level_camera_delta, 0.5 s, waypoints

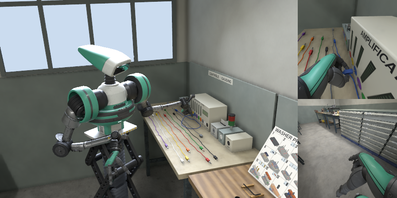R -186 758 1096, 43 80 -41, -70 1 -72, 72, tips 15 -12 123, 15 106 124, 6 43 74, -10 40 66, -22 39 60. L 339 796 2023, 57 81 13, 33 -8 -94, 3, tips 6 -38 121, 15 -66 125, 7 -45 63, -10 -43 56, -22 -42 51. Base. Camera 850, -1 30 95, 100 5 0

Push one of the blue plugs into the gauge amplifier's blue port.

R500500500500499500499t500500500i500500500m500500500r500500500l500500500 L473498497509512502503t504506502i500503500m500501505r500502504l500502503 B500500500
